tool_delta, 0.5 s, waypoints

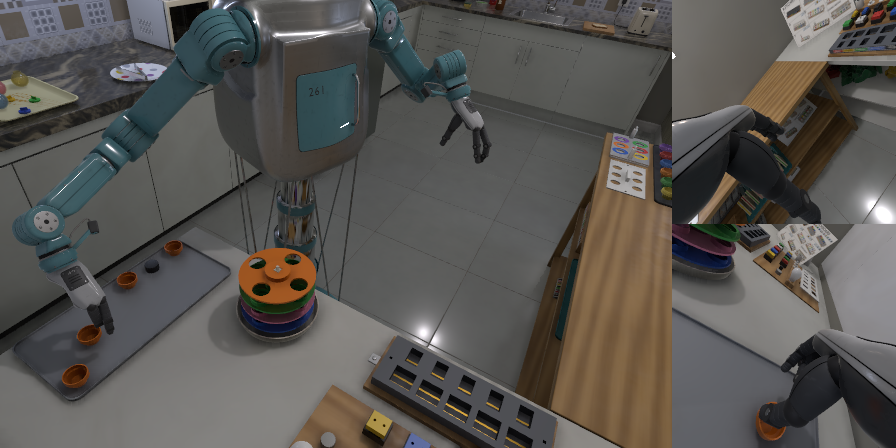R -430 722 559, 3 100 3, 71 0 -71, 34, tips 15 13 124, 15 81 125, 6 43 74. L 385 519 1030, 0 100 0, -69 0 73, 96, tips 15 12 123, 21 -106 124, 4 -106 125. Base. Camera 1632, 5 61 79, 100 -8 0

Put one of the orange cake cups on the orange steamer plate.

R470479511499495504501t500500500i500500500m500500500 L500500500 B500500500
